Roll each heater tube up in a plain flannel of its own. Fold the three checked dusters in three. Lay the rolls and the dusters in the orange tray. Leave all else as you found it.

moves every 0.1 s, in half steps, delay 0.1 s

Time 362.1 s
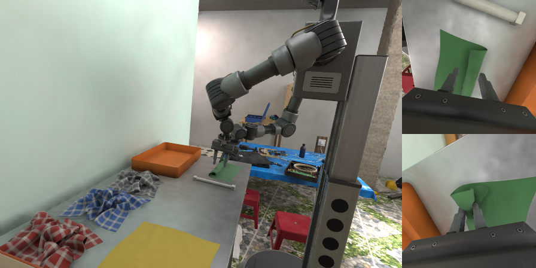C512 R539610556464592513587538469019e631549577 L531600522499600500406499534046e519505469

R502498499510500530500 L487500505487500468500
R504500499509500529500 L489502504489500468500
R504500499509500527500 L491502504490500470500
R504500499509500522500 L492506501489500472500
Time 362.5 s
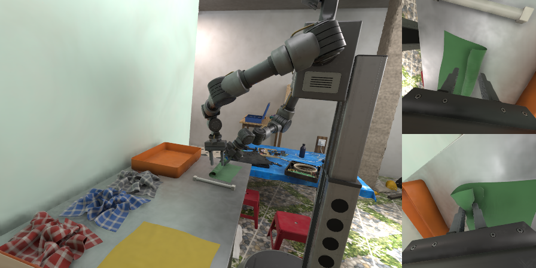C512 R540609556445582519577558472019e628545589 L529601523522597492409524533046e522503477

R502498499508500520500 L494510500490500474500e556490585
R502498499509500522500 L499514496491500478500e574498593
R503500501510500524500 L489504509497498486500e575504578
R504500499510500524500 L488498513498498490500e541500542
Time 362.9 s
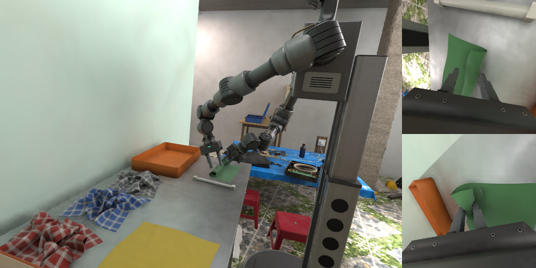C512 R540609556433570524566571476019e627545588 L527603523538592487414540531046e536503495

R504500499510500524500 L493498503497500493500e506496510
R501498497509500522500 L499502492e497498499
R499500498506500515500 L500502496499500498500e499500498
hold
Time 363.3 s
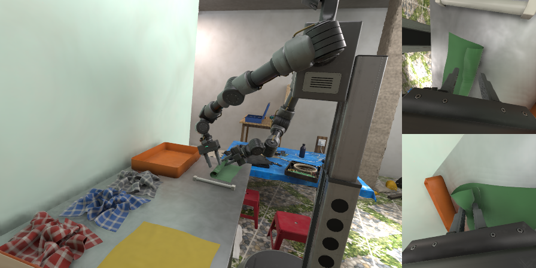C512 R540608556423557528554582481019e628547584 L526602523541590485415543531046e537502497

R502500499
hold
hold
hold
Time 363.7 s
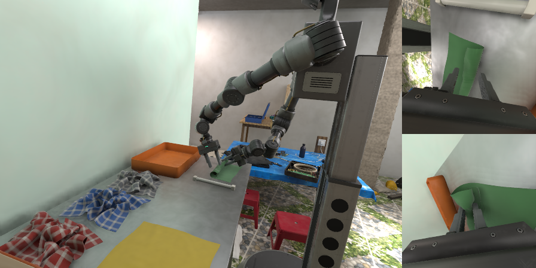C512 R541608556423557528554582481019e629547584 L527602524541590485415544531046e537502497

L500506500e494498496
L500510500500500500504e491496493
L500508500e492496497
L500504500
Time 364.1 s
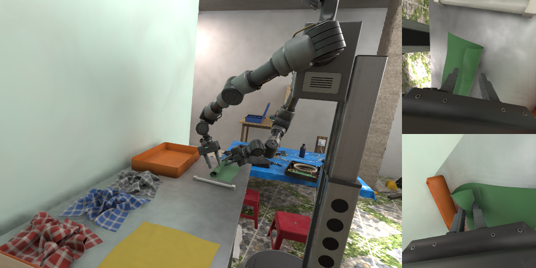C512 R541608556423557528554582481019e629547584 L527604524541590485415544531051e536502496

hold
hold
hold
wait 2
L499502498507496497500
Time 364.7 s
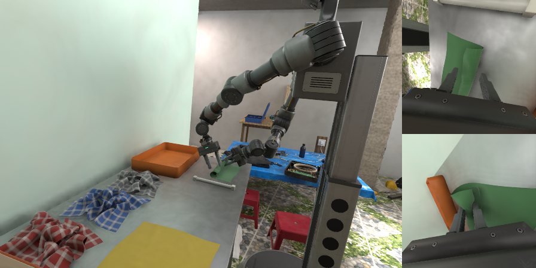C512 R541608556423557528554582481019e629547584 L527604524541590485415544531050e536502496

L499502498513492495500
L499500496520488492500
L498500501528486489500
L496500501528486489500
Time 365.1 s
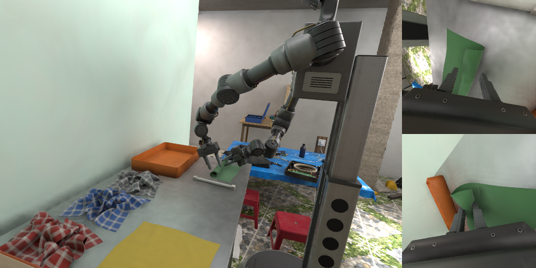C512 R541608556423557528554582481019e629547584 L527604523546589501415544530050e526501484

L498502501524488490500
L500502500515492494500
L500504500507496497500
L504508500
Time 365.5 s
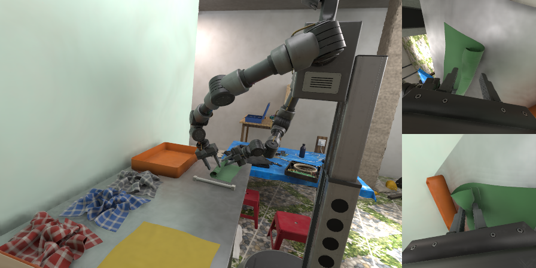C512 R541608556423557528554582481019e629547584 L526605523550585514416544530050e521502475

L506512498
L507514497
L507512497500500500497
L507510497
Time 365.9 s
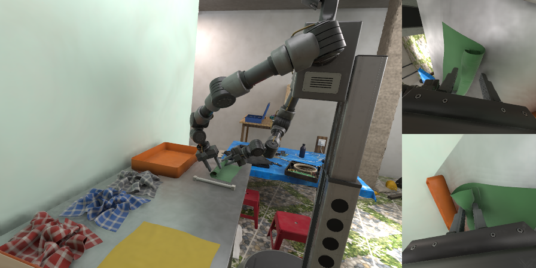C512 R541608556423557528554582481019e629547584 L528608523550585515416544530050e522505475

L506506498
L506504498500500500497
L507504497
L509502496500500500497
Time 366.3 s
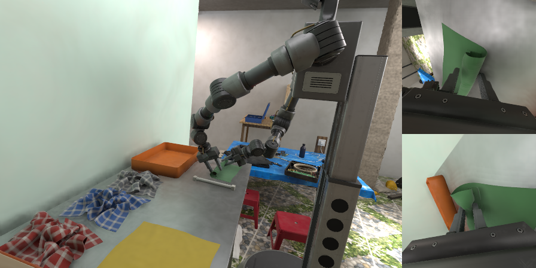C512 R541608556423557528554582481019e629547584 L529609523550585515416544530044e522505474

L510504498
L506502500500500500497
L506502500
L504502499500500500497
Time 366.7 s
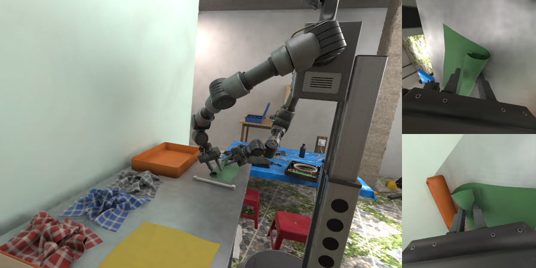C512 R541608556423557528554582481019e629547584 L530609522550585515415544530039e521506473

hold
L500500500500500500497
hold
L500500500500500500497
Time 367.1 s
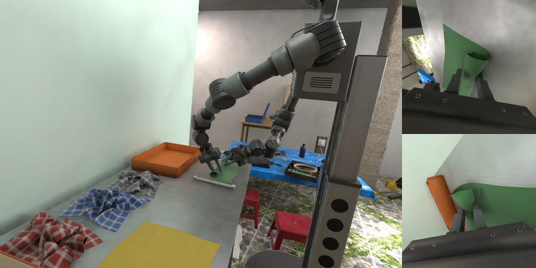C512 R541608556423557528554582481019e629547584 L530609522550585515415544530033e521506473

hold
L499500498500500500497
hold
L500500500500500500497
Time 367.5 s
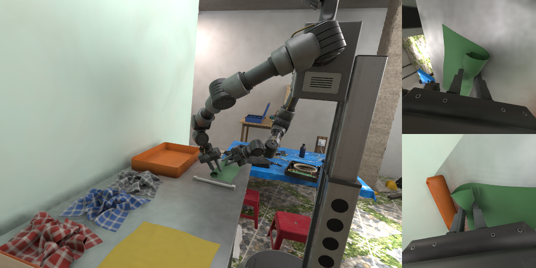C512 R541608556423557528554582481019e629547584 L530609522550585515415544530027e521506472

hold
L500500500500500500497
hold
L500500500500500500497
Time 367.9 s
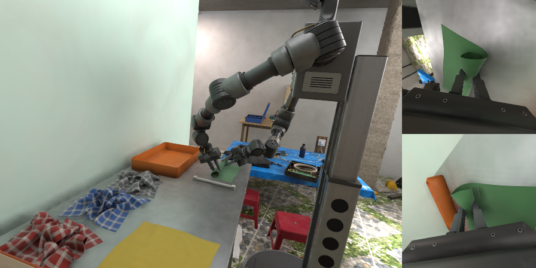C512 R541608556423557528554582481019e629547584 L530609522550585515415544530021e521506473

hold
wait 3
R500500500500500500505
R500500500500500500510
R500498500
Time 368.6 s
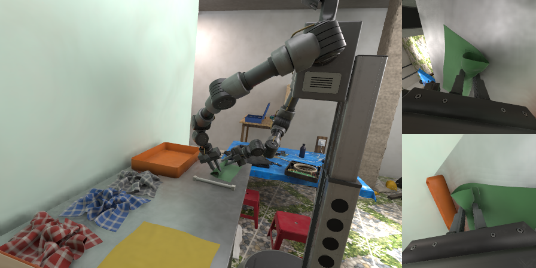C512 R540608556423557528554582481020e629547584 L530609522550585515416544531020e522506473

R502496499
R509500496499500496500 L500500500500500500497
R515498494497500493505
R517496495496500489500
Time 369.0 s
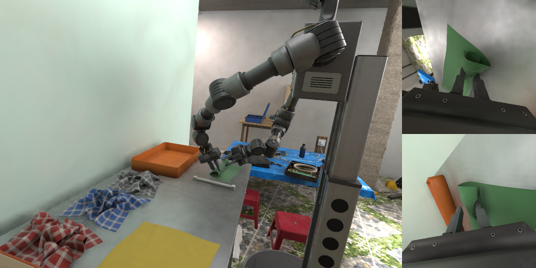C512 R542607555424559527555581480033e629547585 L530609522550585515416544531019e521506473

R519496494494500485500
R513490495492500480500 L502500499503500507500
R509486496491500473505 L502502499507500519500
R505484496489500468500 L500502500511500528500
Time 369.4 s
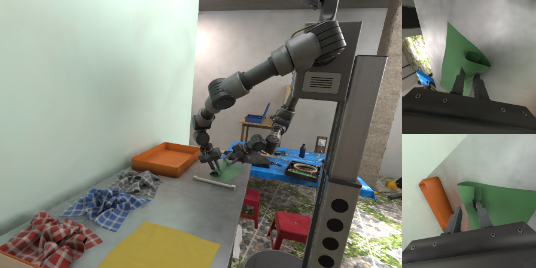C512 R545605554433571524566571476038e630546589 L531610522544588517413538532019e519505468

R505484496488500464500 L498502501513500532500
R501484497486500465500 L500502500513500532500
R502486499487500468500 L500502500509498529500
R503492503492500480500e530518462 L502500499507498517500
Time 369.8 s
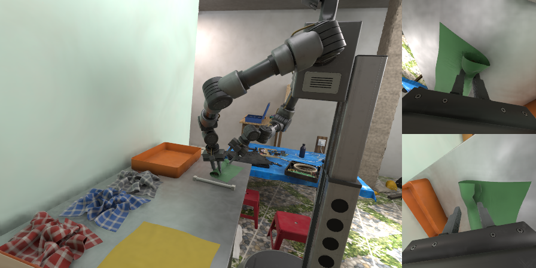C512 R545602554451585518580552471038e630545591 L530610522526594524407517534019e516505459

Re521514466
R499500498499500496508e513510469 L500502500501500504500
R499496498497500486500e510514449 L498502501503500512500
R498492501492500475500 L500502500507500523500
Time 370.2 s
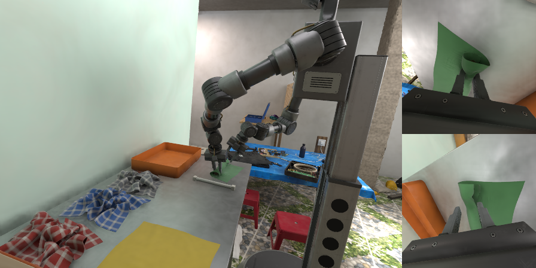C512 R546601554460591514585542469038e636549580 L530610522518595527406508534019e515506455

R500490500489500468500 L500502500511500528500
R502492499488500466500 L501500497511500528500
R498496501488500466500 L499500498511500528500
R494500502488500466500 L498500501510500530500
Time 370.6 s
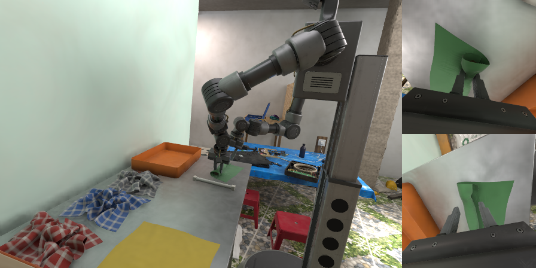C512 R546600554480598507592521467046e634551566 L531610522500594533406489533019e515507451

R489500504489500468500 L498498501509500529500e504510490
R487500505489500468500 L500498500509500529500
R487500505488500466500 L500498500512500530500
R487500505488500466500 L500498500512500530500
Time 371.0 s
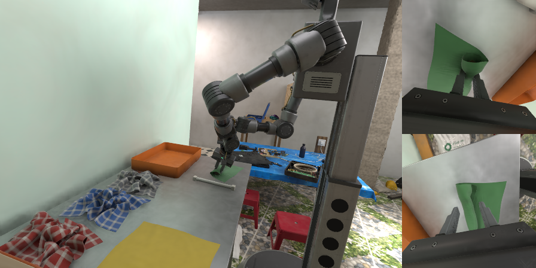C512 R543600555508600497594491467046e616549555 L530609522478589541412464532019e516511447

R486504503488500466500 L500498500511500528500
R488508503488500466500 L501496502511500528500e517526495
R491508504489500472500 L501496502510500530500e522532495
R493506503492500480500 L502496499510498530500e525530507
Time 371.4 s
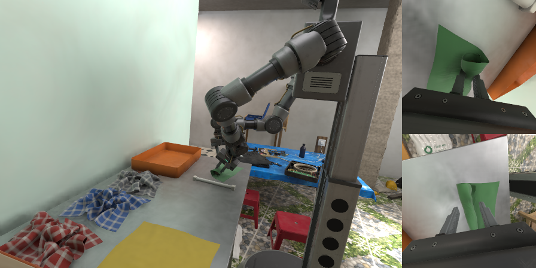C512 R541602556532594488589466469046e600543554 L530609522461579547422444528019e520516446

R498502501497502488500 L502496499513498532500e529530525
L500496500513500533500e539534534
R503500501500500500500 L500496500513500532500e543538532
L501494502510500526500e540536525
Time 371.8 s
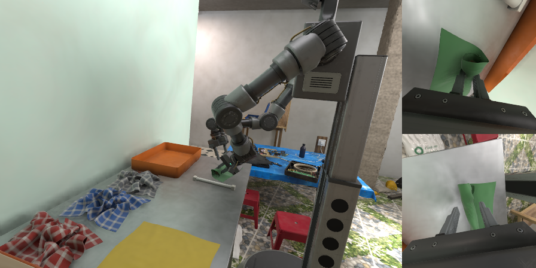C512 R541602556537592487587461469046e597541554 L531608522444564553437426523019e527523452

hold
hold
hold
hold
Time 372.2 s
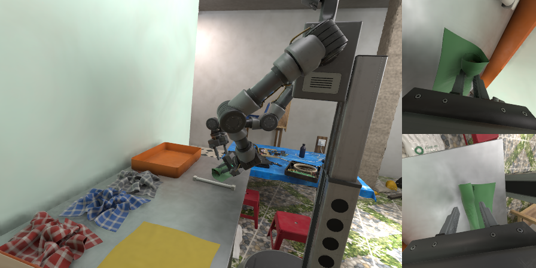C512 R541602556537592487587461469046e597541554 L531608522441559554441422521019e530525453

R500500500 L500498500
L500498500501500502500
hold
hold
R500504500503500507500e511504506
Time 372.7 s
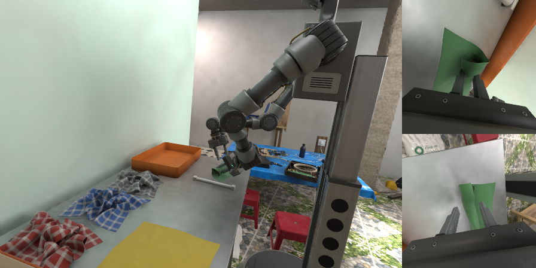C512 R541602556537592487587461469046e597541554 L531608522440559555442421521019e530525454

R500506500506500515500
R502512499506500515500
R502514499504500509500
R504520499
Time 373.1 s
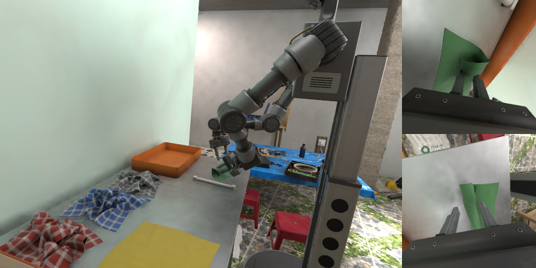C512 R541604556529595490590470468046e601543555 L531608522440559555442421521019e530525454

R504524499501500502500
R506524498
R508520499
R507512497
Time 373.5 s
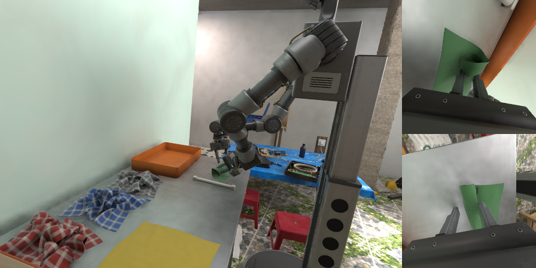C512 R542608555528596490590471468046e603544554 L530608522440559555442421521019e530525454

R506506498500500500497
R504500499
R504498499
R504498499500500500497
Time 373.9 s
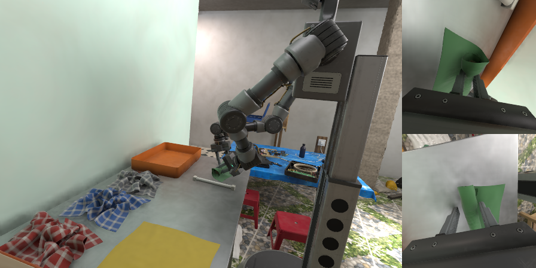C512 R543609555528596490590471468043e603544554 L531608522440559555442421521019e530525454

R504498500
R503498501500500500497
hold
R500500500500500500497
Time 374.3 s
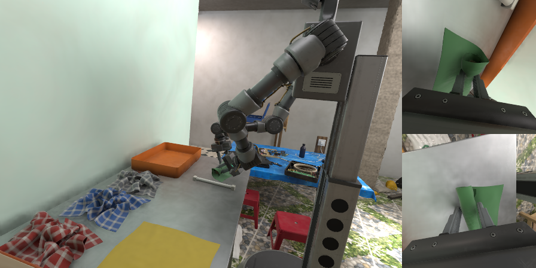C512 R543609555528596490590471468037e604544554 L531608522440559555442421521019e530525453

hold
R501500497500500500497
hold
R500500500500500500497
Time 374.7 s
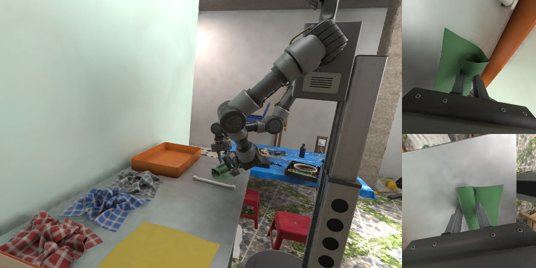C512 R543609555528596490590471468031e604544554 L531608522440559555442421521019e530525454

hold
R500500500500500500497
hold
hold
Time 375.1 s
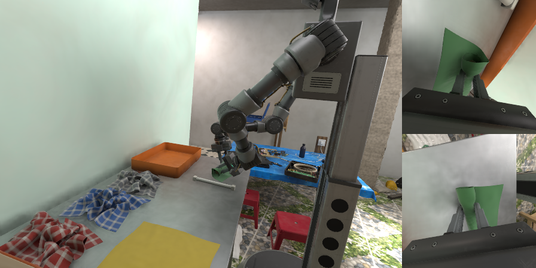C512 R543609555528596490590471468025e604544554 L531608522440559555442421521019e530525454

hold
R500500500500500500497
L500500500
R500498500500500500497
hold
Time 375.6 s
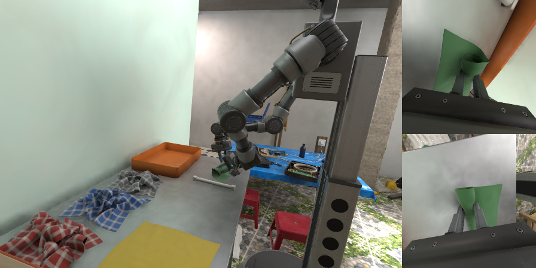C512 R543609555528596490590471468020e604544554 L530608522440559555442421521019e530525453

R500500500500500500497
hold
hold
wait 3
L502498499500500500505
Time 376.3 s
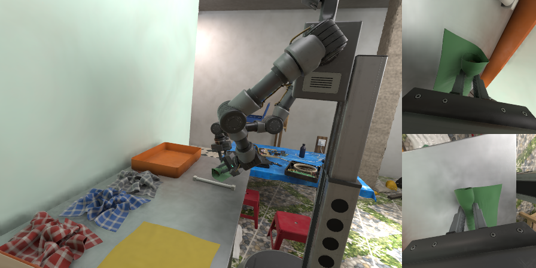C512 R543609555528596490590471468019e604544554 L530608522440559555442421521019e530525453

L502498499500500500509e504506490
L500496500e504510483
L501496497e504508483
L506496498501500497500e504506488
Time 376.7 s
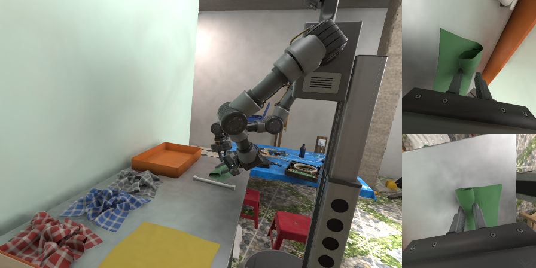C512 R543609555528596490590471468019e604544554 L531607522440559554442421521028e531527451

L511496496500500496505e502504484
L515494494497500493500e498502479
R500500500499500503500 L517494495496500489500e493500473
R500500500502500510500 L516492496493500483500e489498457
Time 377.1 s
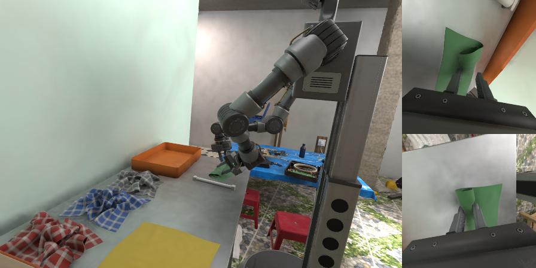C512 R543609555527596490590471468019e604544554 L533606521443562554438424522033e531527448

R500500500507500517500 L511490496491500478505e487496441
R499502503510500526500 L508486499490500470500
R496502501511500532500 L506484500488500466500
R498504501511500532500 L502482499488500466500
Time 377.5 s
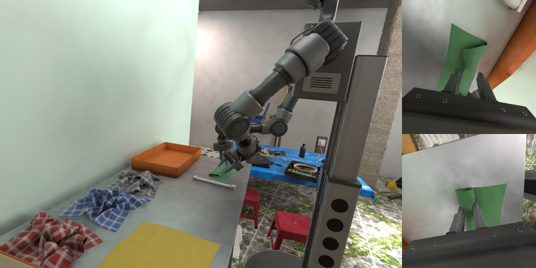C512 R543610555510599496594489466019e614548554 L536603521458577548424441527038e528526433

R498504501510500530500 L500486500489502468506
R496504501509500529500 L494488500489502468500e507504484
R496504501509500527500 L488490503487502467506
R496504501510500526500 L484492504487500467500
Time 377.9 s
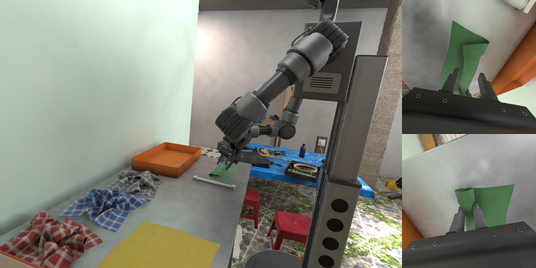C512 R542610555489599504593512466019e625551556 L534600521477588542413462531050e529527429

R496502501511500528500 L484496504487500467500
R497502503509500529500 L487498505487502468500
R499502503509500529500e541504511 L489498504487502468500
R498500501509500529500 L491500504487500468500
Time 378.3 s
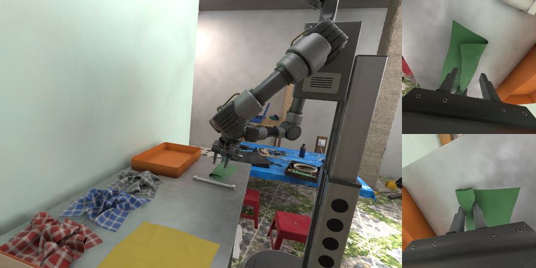C512 R541610555469594511589533468019e634552559 L531600522499594534407487534050e526524437

R498498501511500528500 L490500502487500467500
R496496501511500528500 L493500503487500467500
R496496501509500529500 L491500504489500468500
R496496501509500529500 L491502504490502470500
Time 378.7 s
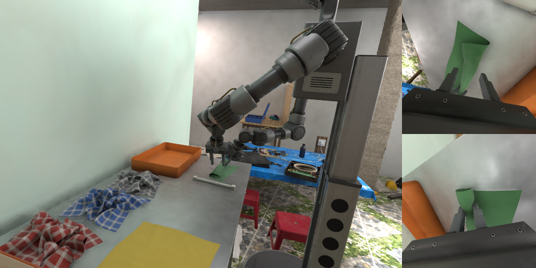C512 R541610556452586517581550471019e639552562 L530600522519595526406510533050e524521444

R498496501510500526500 L491502504488502470500
R498496501510500526500 L491506504488500470500
R498496501508500525500 L493510503488500470500
R498498501507500523500 L493510503490500474500
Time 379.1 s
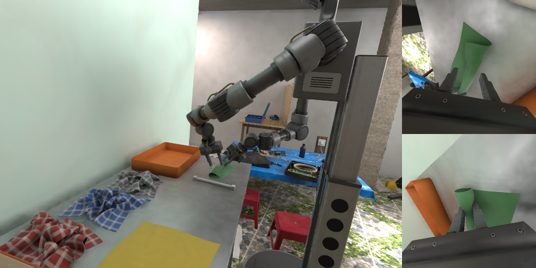C512 R540609556437574523570567475019e645552563 L528601523540590519411533532050e522516458

R498498501508500520500 L494506502493500483500e513464592
R498498501508500520500 L502508499495500487500e521468578
R497498499506500521500 L495506498496500491500e527474571
R497498499506500519500 L489500500e520486544
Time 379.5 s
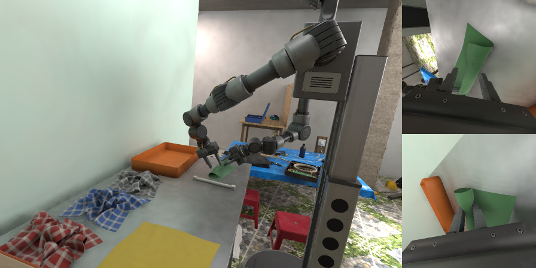C512 R540608556426562526558579479019e648552563 L528602523552584514417547531050e526508477

R498498501507500517500
R500500500504500511500 L497500499
hold
hold
